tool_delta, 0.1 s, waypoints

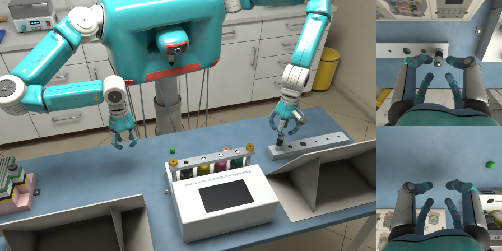R -231 708 745, 0 100 0, 86 0 -51, 38, tips 0 -26 123, 26 0 123, 0 26 123, -26 0 123. L 323 705 793, 0 100 0, -51 0 -86, 40, tips 0 26 123, 27 0 123, 0 -27 123, -27 0 123. Base. Camera 838, -1 65 76, 100 2 0

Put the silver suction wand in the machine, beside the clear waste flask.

R500501500500501500501t500500500i500500500m500500500r500500500 L500500527500500500501t500500500i500500500m500500500r500500500 B499500500
